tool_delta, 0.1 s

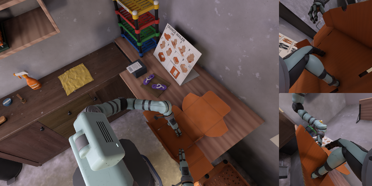R 116 1058 206, 1 72 69, 0 -69 72, 81, tips 13 -11 103, 18 89 104, 4 90 106. L 95 1108 398, 3 100 -2, -61 4 79, 81, tips 12 12 102, 18 -89 104, 3 -90 105. Base. Camera 1941, -10 84 54, 99 12 0

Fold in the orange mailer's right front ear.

R487520518498516485500t500500500i500499500m500500500 L500503511499501499494t503494501i500500500m499516502 B500500500
